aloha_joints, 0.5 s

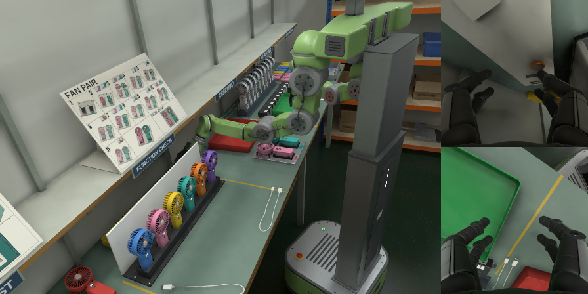R joints 18 -16 67 59 125 142 -32, 470 -322 80, 0 1 -100, -75 67 0, 84, tips 18 -50 147, 18 50 147, -18 50 147, -18 -50 147. L joints 13 6 45 41 -11 -89 4, 587 464 40, 16 64 -76, -97 23 0, 76, tips 19 46 147, 18 -46 146, -18 -46 146, -18 46 146. Torso joints 714. Base. Camera -503 1180 913, 64 -57 -51, -71 -70 -10
[0.225, 0.104, 0.791, 0.712, -0.198, -1.548, 0.074, 0.60, 0.019, 0.046, 0.147, 0.018, -0.046, 0.146, -0.018, -0.046, 0.146, -0.018, 0.046, 0.146, 0.315, -0.273, 1.164, 1.033, 2.180, 2.482, -0.552, 0.67, 0.018, -0.050, 0.147, 0.018, 0.050, 0.147, -0.018, 0.050, 0.147, -0.018, -0.050, 0.147, 0.714, 0.000, 0.000, 0.000]

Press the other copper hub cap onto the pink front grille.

[0.226, 0.116, 0.775, 0.699, -0.208, -1.539, 0.087, 0.61, 0.019, 0.046, 0.147, 0.018, -0.046, 0.147, -0.018, -0.045, 0.147, -0.018, 0.046, 0.147, 0.314, -0.273, 1.163, 1.033, 2.180, 2.482, -0.552, 0.67, 0.019, -0.050, 0.147, 0.018, 0.050, 0.147, -0.018, 0.051, 0.147, -0.018, -0.050, 0.147, 0.714, 0.000, 0.000, 0.000]
